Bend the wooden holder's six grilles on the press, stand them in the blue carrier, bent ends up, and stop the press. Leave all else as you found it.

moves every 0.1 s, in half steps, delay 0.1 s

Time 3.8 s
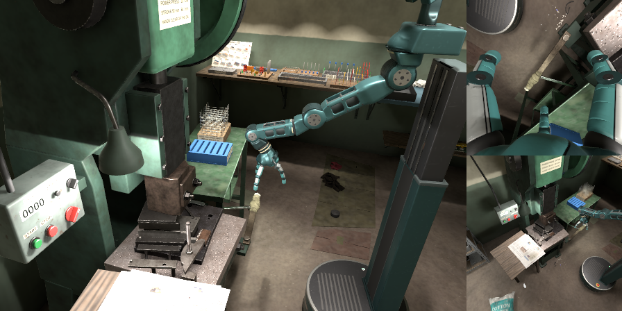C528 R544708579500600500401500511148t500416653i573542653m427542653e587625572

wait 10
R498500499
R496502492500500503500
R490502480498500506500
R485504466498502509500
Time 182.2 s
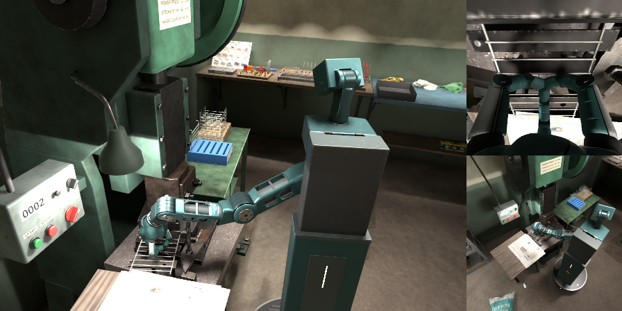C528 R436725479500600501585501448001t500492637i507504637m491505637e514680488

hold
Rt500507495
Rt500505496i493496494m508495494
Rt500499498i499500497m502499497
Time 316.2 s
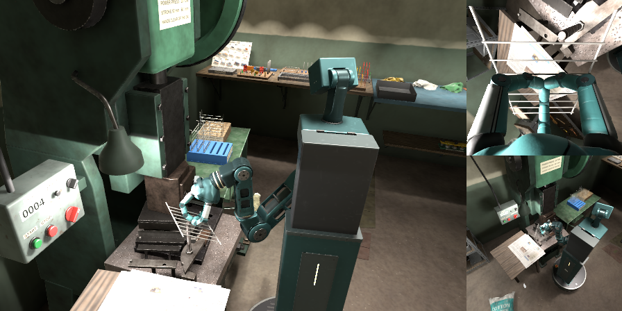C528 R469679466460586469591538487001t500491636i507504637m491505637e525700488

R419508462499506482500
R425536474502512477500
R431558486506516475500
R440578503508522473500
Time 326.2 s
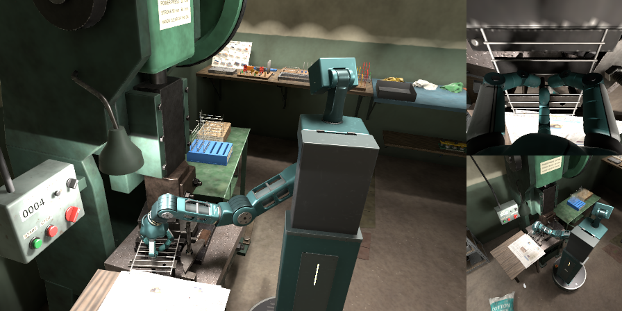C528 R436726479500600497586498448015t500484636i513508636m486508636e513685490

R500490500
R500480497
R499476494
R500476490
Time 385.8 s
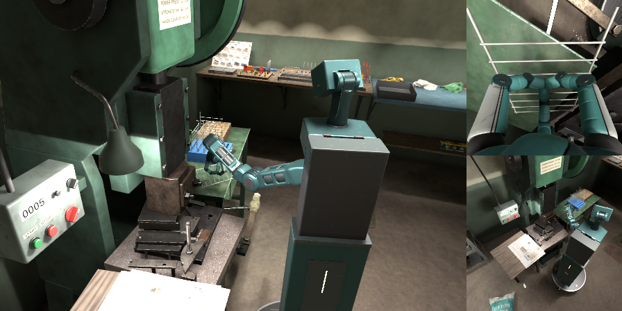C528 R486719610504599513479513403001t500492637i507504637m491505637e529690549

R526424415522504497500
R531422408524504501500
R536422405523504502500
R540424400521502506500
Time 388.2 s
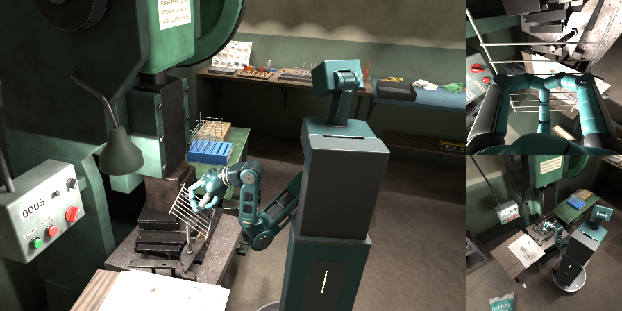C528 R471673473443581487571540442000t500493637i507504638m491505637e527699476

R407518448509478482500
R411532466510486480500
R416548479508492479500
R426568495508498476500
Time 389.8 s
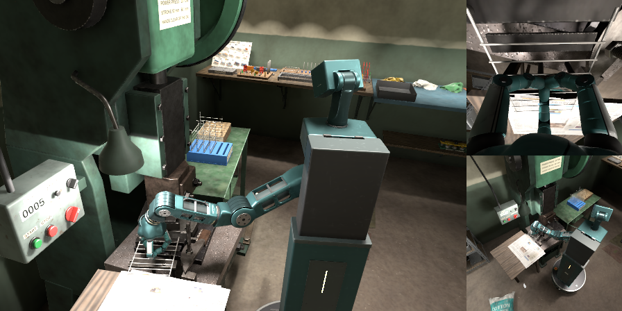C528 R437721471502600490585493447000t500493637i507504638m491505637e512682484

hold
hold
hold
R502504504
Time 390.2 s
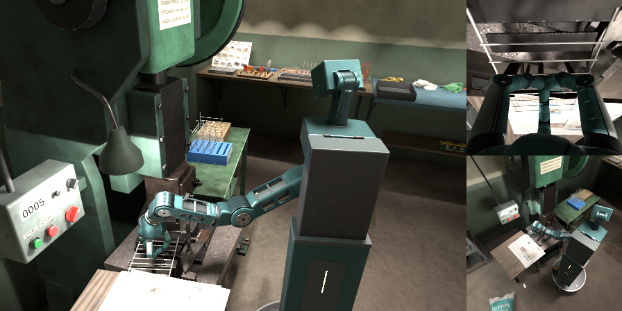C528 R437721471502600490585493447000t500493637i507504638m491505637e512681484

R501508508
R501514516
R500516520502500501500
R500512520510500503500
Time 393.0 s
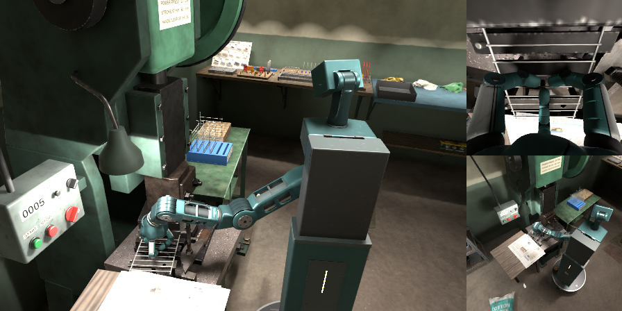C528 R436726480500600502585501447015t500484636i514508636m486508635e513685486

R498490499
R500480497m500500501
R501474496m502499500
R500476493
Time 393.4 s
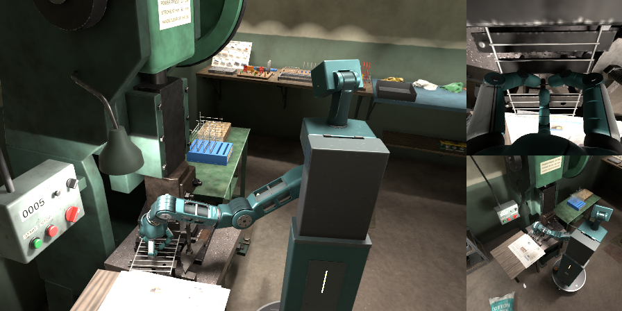C528 R436724480500600502585501447018t500484636i514508637m484509637e513684485

R500482493m502499499
R501490496
hold
hold
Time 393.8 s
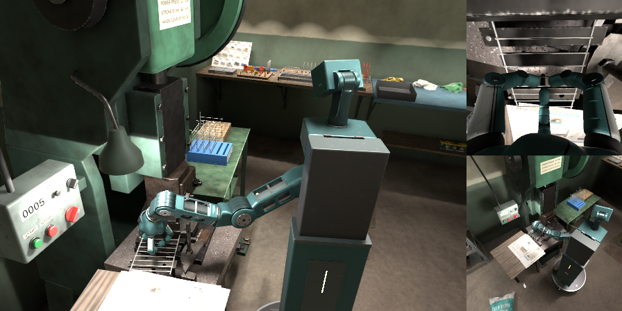C528 R436720478500600502585501447016t500484636i514508637m486508637e512682485

hold
hold
hold
hold
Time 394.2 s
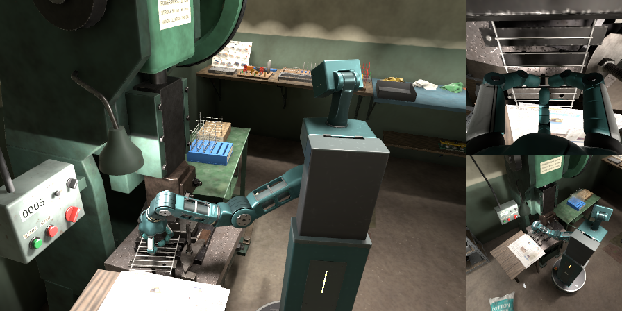C528 R436720478500600502585501447016t500484636i514508637m486508637e512682485

R500484490499500504500t500496500i504502500m497502500
R504462478499502512500t500491500i508505500m492505500
R510430463500502520500t500486501i512507500m487507500
R519404454500504527500t500485504i515509506m485509506
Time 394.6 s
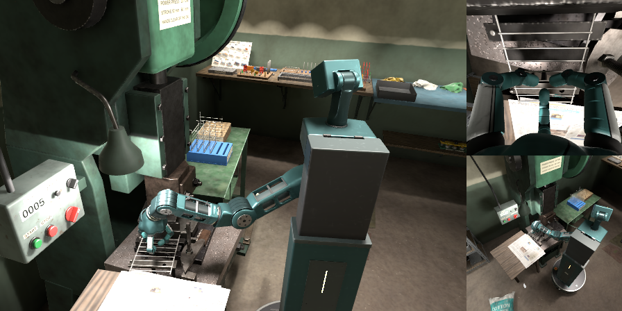C528 R436716476496600501585504447023t500479636i517510637m483510636e513683483

R532390457500506530500t500485511i514508512m486508512
R544390471498506529500t500483514i513507513m487507513
R556396492498506526500t500482510i514508509m486508509
R568406513499508524500t500484505i515509505m485509505
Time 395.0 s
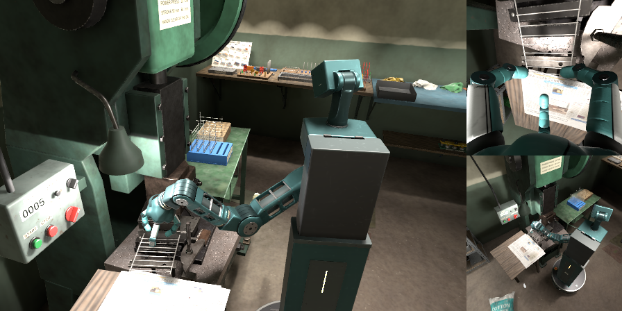C528 R442693468474597501580522444065t500459648i535520648m465520648e517685476

R576422535499510522500
R585438551501512518500t500495500
R589450569502516517500
R589462581504522515500
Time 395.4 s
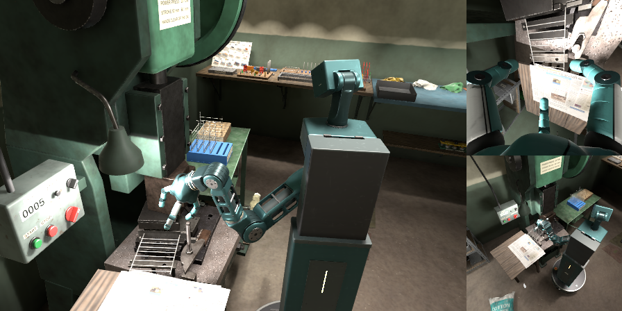C528 R455677472459591502572534439096t500444653i549528653m451528653e520689473

R588476596508528513500
R585490606510534510500
R578504616509540504500
R569518621507544500500
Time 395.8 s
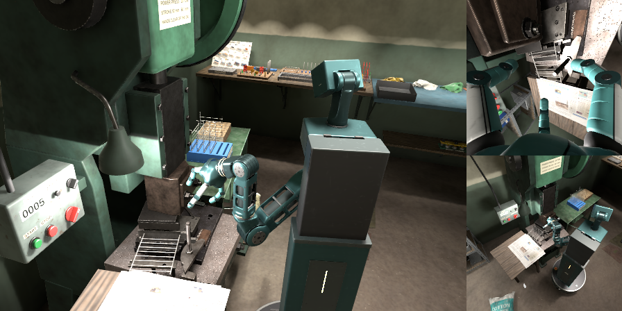C528 R477669494449584515552545428098t500443652i550529653m450529653e523694475

R561534625504546495500
R554548628504546491500
R547558627504544488500
R542562624501540488500
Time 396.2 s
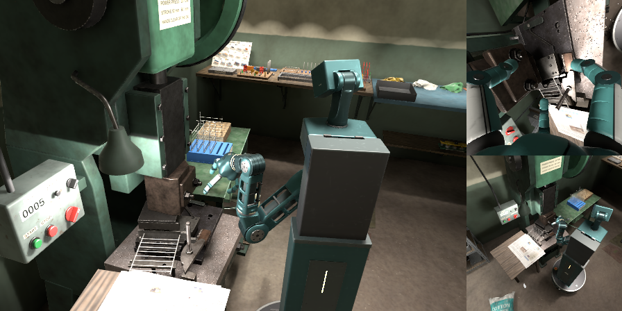C528 R491676520458584533527547416098t500443652i550529653m450529653e525701488

R540568620498538489500
R537572618497536488500
R535574616496534489500
R537576615494534491500
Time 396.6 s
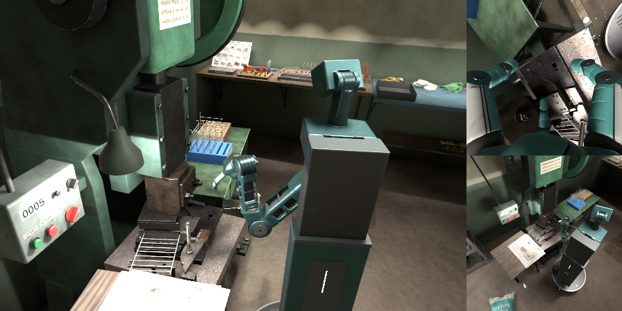C528 R501691547477588541506544410098t500443652i550529653m450529653e533711507

R538580613496532492500
R539582612495528494500
R543584610494526495500
R547584607494526498500
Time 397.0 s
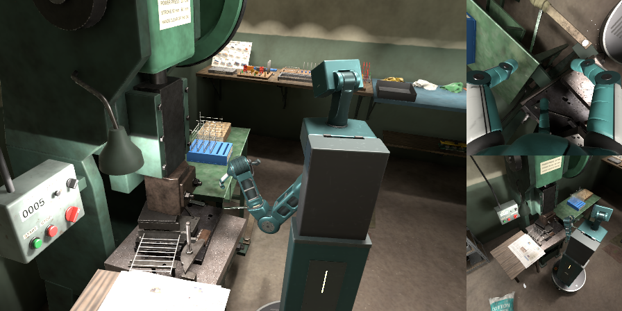C528 R510708572492591541487540409098t500443652i550529653m450529653e546718520

R549586604494526501500
R552588601493524502500
R554590598494522505500
R557592595495522506500
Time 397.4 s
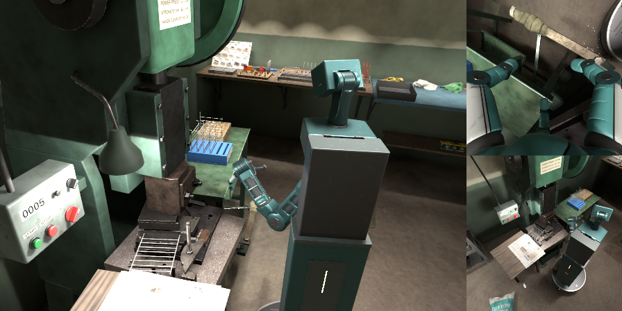C528 R521728594500593536470534411098t500443652i550529653m450529653e557721527

R558594593497520510500
R560596590498520513500
R559598584498518516500
R556598582498518519500
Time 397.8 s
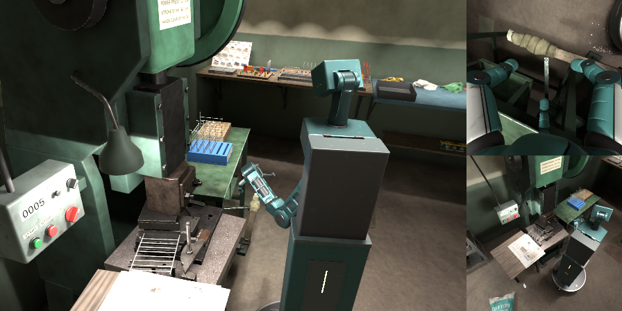C528 R534748614499595531453527416098t500443652i550529653m450529653e564722532

R547596575500516523500
R537588565501514526500
R524566545502512521500
R511542528504508515500
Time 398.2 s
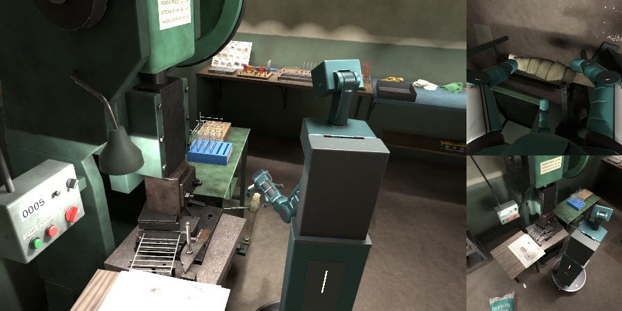C528 R545769630488595530440517422098t500443652i550529653m450529653e570721539

R502518514
hold
R497500500
R497500500
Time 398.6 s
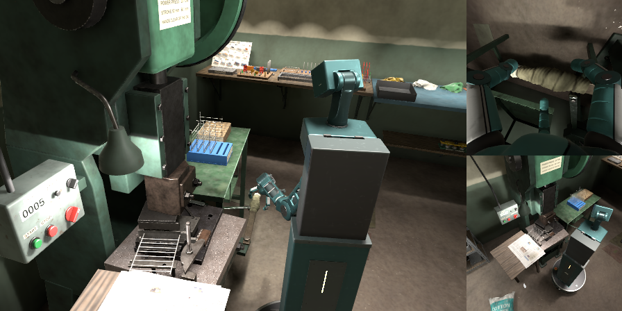C528 R547775634483593532436514425098t500443652i550529653m450529653e571720541

hold
hold
hold
hold
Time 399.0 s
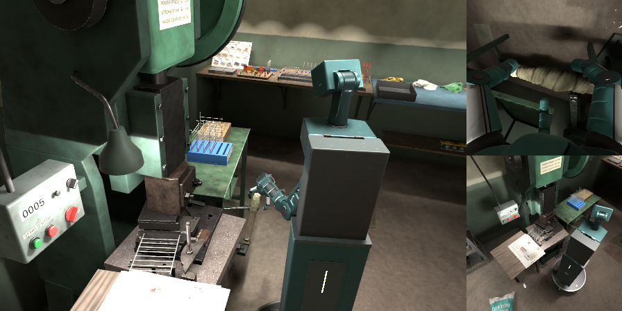C528 R547775634483593532436514425098t500443652i550529653m450529653e571720541

hold
hold
hold
hold
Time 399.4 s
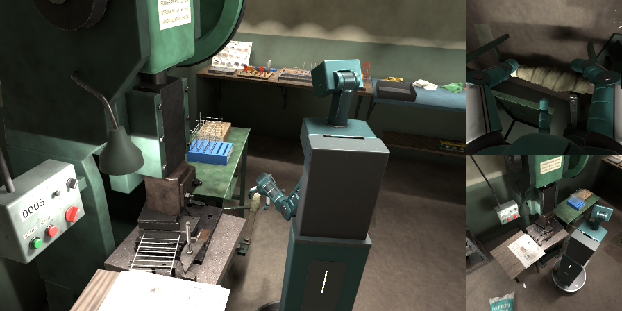C528 R547775634483593532436514425098t500443652i550529653m450529653e571720541

hold
hold
R496516505
R493534512
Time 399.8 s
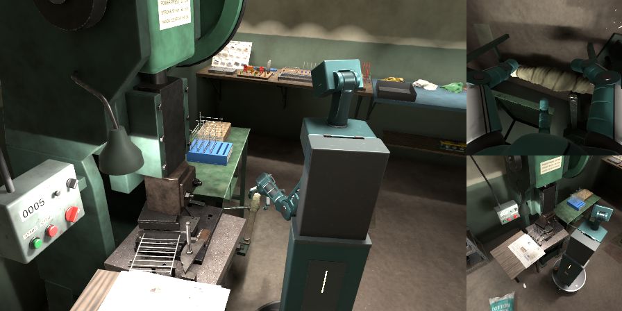C528 R547775634483593532436514425098t500443652i550529653m450529653e571720541

R491552518
R497560520
R520548510
R546526499
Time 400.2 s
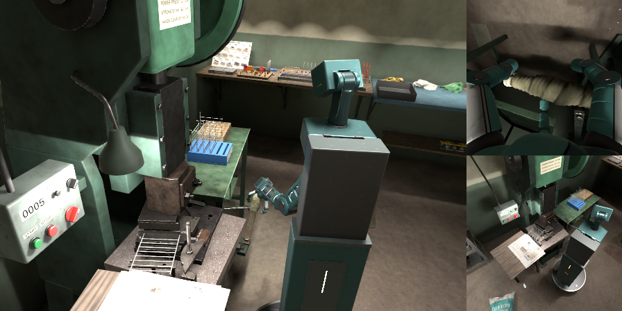C528 R545785637483593532436514425098t500443652i550529653m450529653e568716547

R570512490
R585506483m510494501
R592502481m519489502
R587502480m524486502
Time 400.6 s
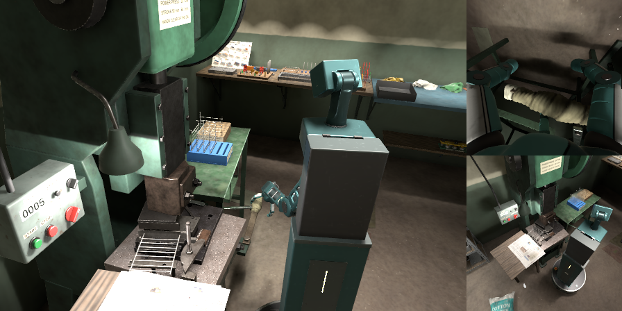C528 R556789637482593533436514425112t500443652i550529653m433539650e574719544

R568500483m529483502
R537500488m533481502
R491500498m537478501
R452500507m540477500
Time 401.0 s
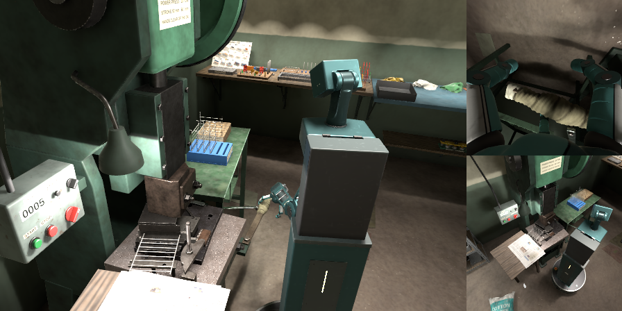C528 R566789635483593533436515425113t500443652i550529653m431540649e578721540

R427500511m540477498
R421496509m538478497
R445472497m534480495
R478446483m528484495
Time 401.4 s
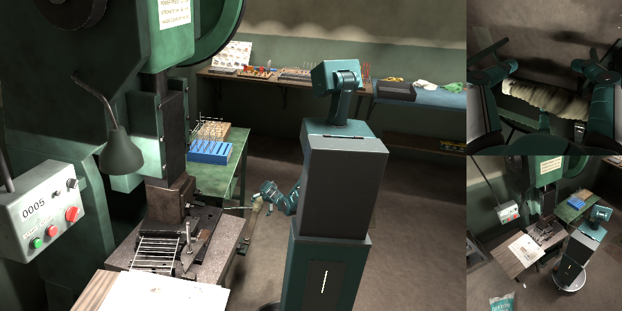C528 R550788638482593533436515425098t500443652i550529653m451528652e570717546

R502434477m522487495
R514444475m516491496
R510472483m509495498
Rm488507503
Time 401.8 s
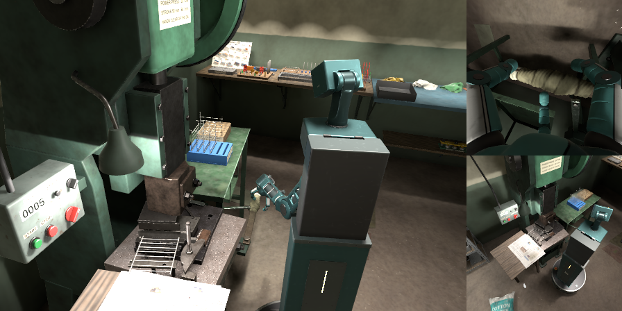C528 R548776634483593533435515425081t500442652i550529653m473516649e571720541

Rm478512504
Rm479512503
R501498498m487508501
hold
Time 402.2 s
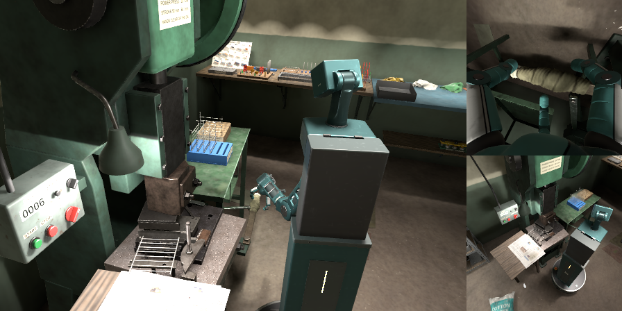C528 R547775634483593532436514425094t500442652i550529653m456525652e571720541

hold
hold
R502500501
hold
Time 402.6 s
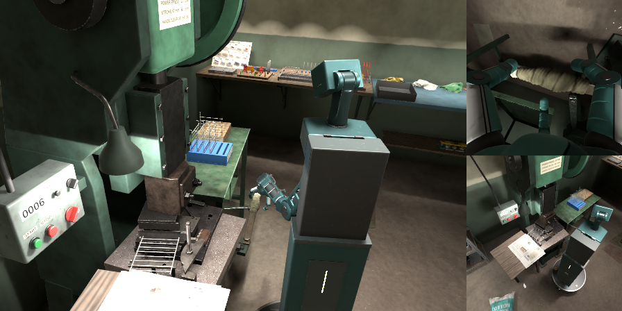C528 R547775634483593532436514425098t500442652i550529653m451528652e571720541

hold
hold
hold
R490482487500498497500t500505500i497498500m503498500
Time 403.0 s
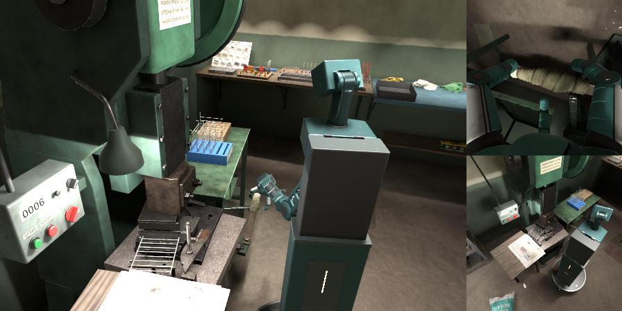C528 R547775634483593532436514425098t500442652i550529653m451528652e571720541

R478462473499494492500t500510500i492496500m508495500
R459438454501488486500t500512500i490494500m510494500
R443418435502482481500t500512496i490494498m510494497
R437410421503480480500t500512491i490494492m510494491
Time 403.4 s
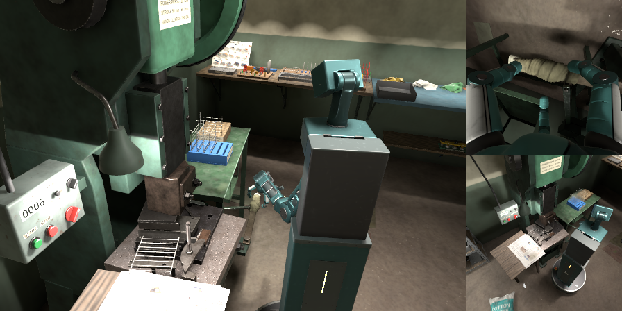C528 R543767628487594532440518422082t500452652i544525653m457525652e569721537

R436410412503480482500t500511487i490494488m511494487
R437410408504478485500t500511489i490494487m510494488
R437410403504478488500t500509493i491495491m509495492
R440414400503476490500i491495495m509495496
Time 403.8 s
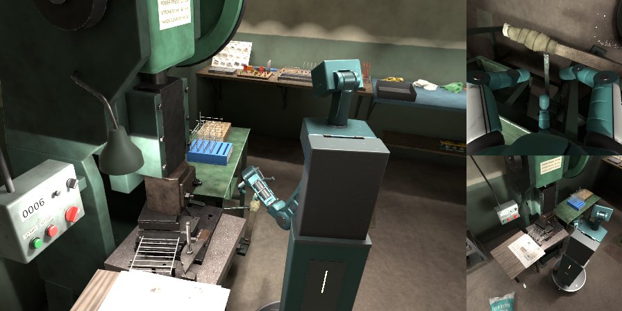C528 R529747610494594534456528415050t500467639i530517641m471517640e565723529

R441416399503476492500i492495498m508495499
R442416397504474495500t500502500i490494500m510494500
R445416394505472496500t500505500i496498500m504498500
R447416391506472499500t500507500i496497500m505497500
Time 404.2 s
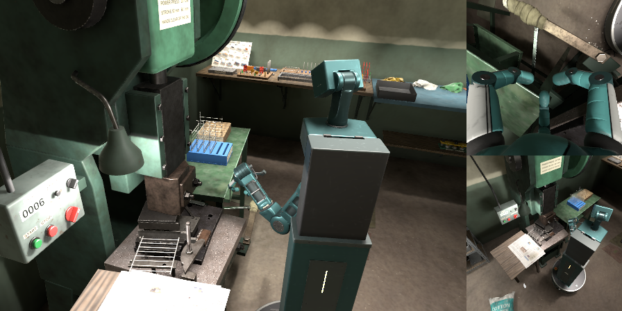C528 R516729588493593536474533409031t500473637i519511637m482511637e558723523

R450416390506472502500i497498500
R454418388505470504500t500504500m502499500
R456420385505468506500t500504500
R459420384504468508500t500500499i499499499m501499499
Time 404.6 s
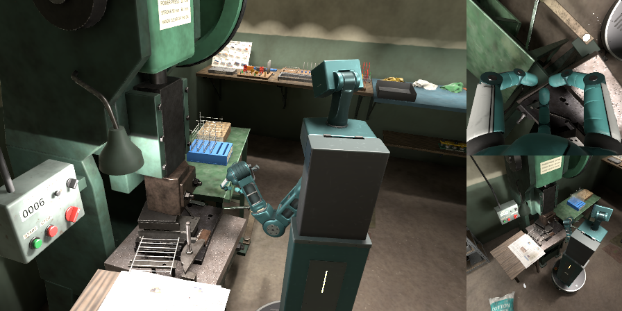C528 R505711564485591539493538408019t500480637i515509637m486508637e548720516

R459420384504466508500t500502498i496498497m504498497
R459422384504466511500t500502500i499500500m501500500
R460424383504466511500t500502499i498499499m501499499
R460424383503464510500t500504499i496498498m504498498
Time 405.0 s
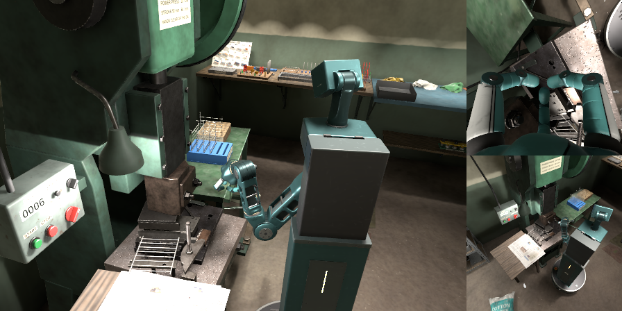C528 R496694539469588537513542410014t500483636i512507635m488507635e536713503

R460426383500464510500t500501501i501501501m498501501
R456432382500464507500
R451438381499462504500
R440452383497462500500
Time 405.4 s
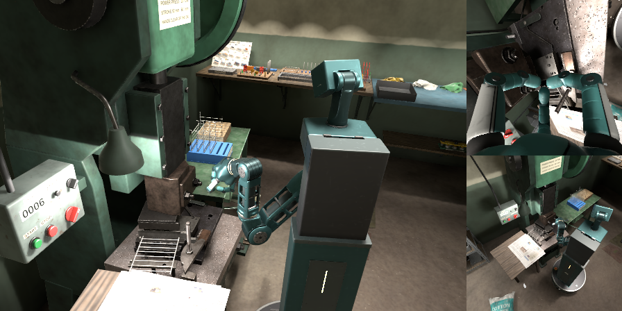C528 R486678513455585528533545417013t500484636i512507636m488507636e527702485

R431470386495464496500
R422494394494466491500
R416518405495470484500
R413540420496476479500
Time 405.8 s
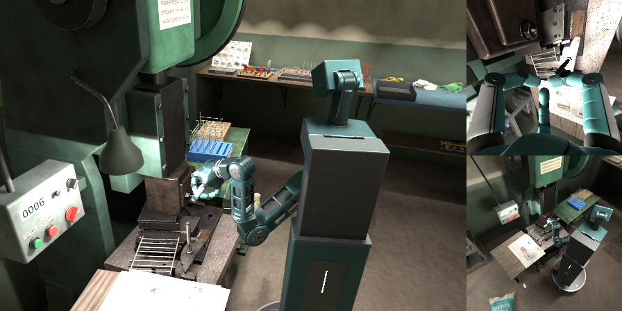C528 R471671488452587513556542428015t500484637i513508636m486508636e522692474

R411554431497482480500
R413566445497484480500
R418576459498486479500
R424584478498488479500
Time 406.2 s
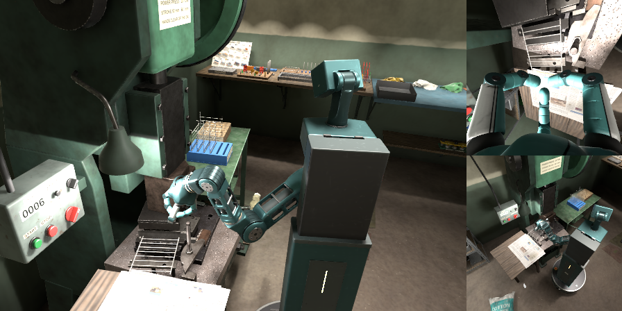C528 R453681472465594506572530438015t500484637i514508636m486508636e519687473

R430594497498488476500
R438600523496490475500
R447604545495492474500
R460600560494492475500
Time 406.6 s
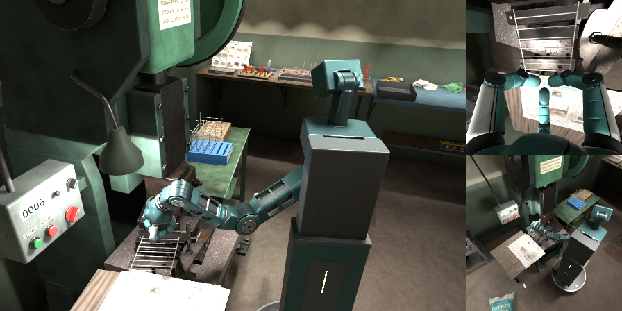C528 R439701470484599503582515444015t500484637i514508636m486508636e514683478

R471592566493494480500
R482572554494496488500
R492552537
R500538520500500500500
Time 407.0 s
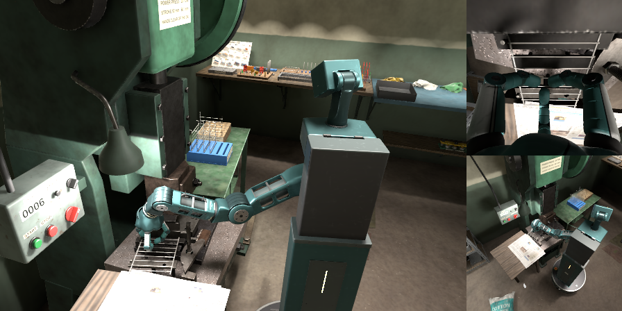C528 R432719481499600498586500448015t500484637i514508636m486508636e510680487

R500526510
R499516504
R500510503
R502506501
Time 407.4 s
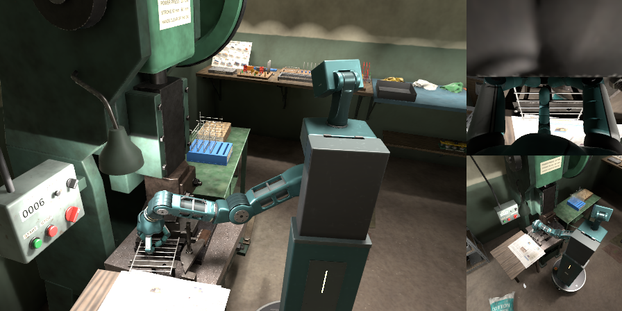C528 R432725484500600498586499448015t500484637i514508636m486508636e511682489

hold
hold
hold
R500504500501500498500m499501502
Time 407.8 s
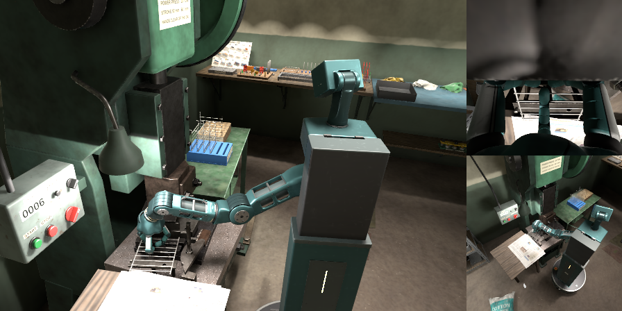C528 R432726484499600498586500448014t500484637i514508636m487508635e511682489

Rt500503500i498499500m501500502
Rt500505500i496498500m503498501
Rt500505500i496498500m503498501
Rt500505500i501500500m504498501
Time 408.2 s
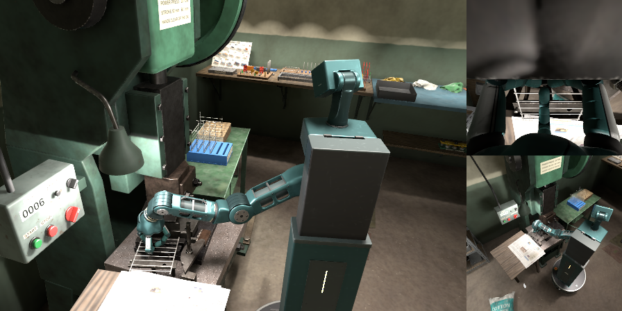C528 R432726484499600498586500448011t500487637i512507637m488507636e511682489

Rt500505500m504498501
R503504500t500505500m504498501
Rt500501499i499499499m501500499
Rt500502497i495497497m504498496
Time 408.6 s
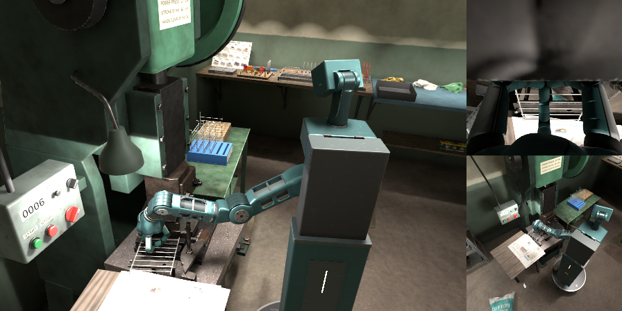C528 R432725484499600498586500448005t500492637i513507637m491505637e511682489

Ri494497497
R501498498t500503498m505497497
R501490498
R501480496i496498498
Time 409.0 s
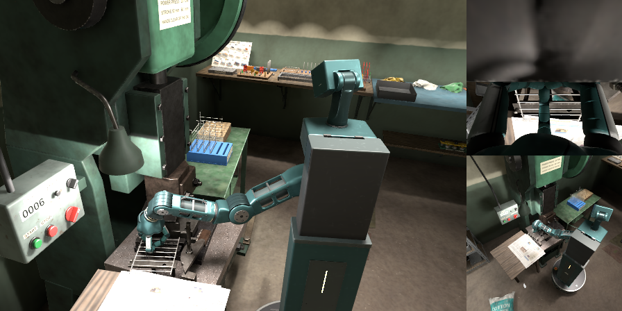C528 R432726484500600498586499448003t500492636i509505635m491505636e511682489

R500472493t500504497i496498497m506496496
R501468486t500503498i497498498m505497497
R500466477
R500470477t500504497i496498497m506496496
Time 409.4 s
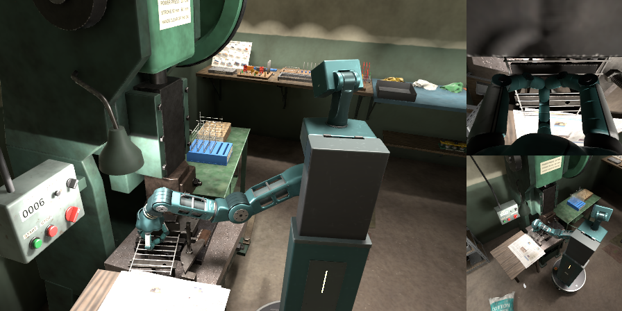C528 R432721483500600499586499448003t500492636i509505635m491505636e510680488

R500478483
R500488490t500505496i495497496m508496494
hold
Ri494496495m509495493
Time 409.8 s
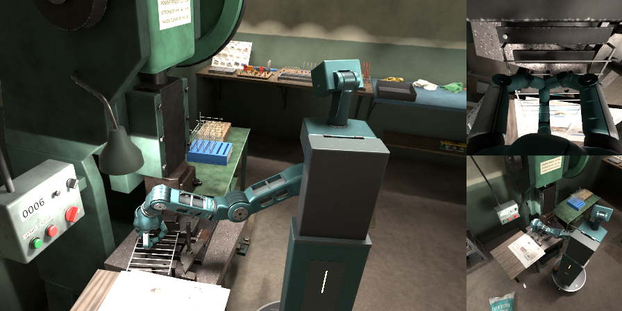C528 R432716479500600499586500448002t500492636i509505635m491505637e509677486

hold
hold
hold
hold
